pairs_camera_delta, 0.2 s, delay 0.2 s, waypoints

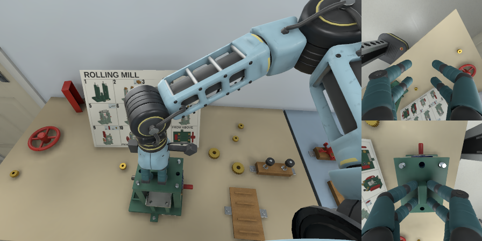R -58 128 465, -1 65 76, -7 76 -64, 15, tips 18 -14 130, 19 17 131, -19 16 131, -19 -14 131. L -460 155 329, 0 63 78, -72 -54 43, 35, tips 18 26 131, 19 -25 131, -19 -26 131, -19 26 131. Base. Camera 1485, 0 -62 -78

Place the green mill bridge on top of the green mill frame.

R: position x=+1 y=+0 z=+0 rotation rx=-0.1 ry=+0.1 rz=-0.1 grip=+17 thumb thumb_x=+0 thumb_y=-10 thumb_z=+1 index index_x=+0 index_y=+7 index_z=+0 middle middle_x=+0 middle_y=+7 middle_z=+0 ring ring_x=+0 ring_y=-9 ring_z=+0 | L: position x=+0 y=+0 z=+0 rotation rx=+0.0 ry=+0.0 rz=+0.0 grip=+1 thumb thumb_x=+1 thumb_y=+1 thumb_z=+0 index index_x=+0 index_y=+0 index_z=+0 middle middle_x=+0 middle_y=-1 middle_z=+0 ring ring_x=+0 ring_y=+1 ring_z=+0 | base forward=+0 left=+0 turn_left=+0.0
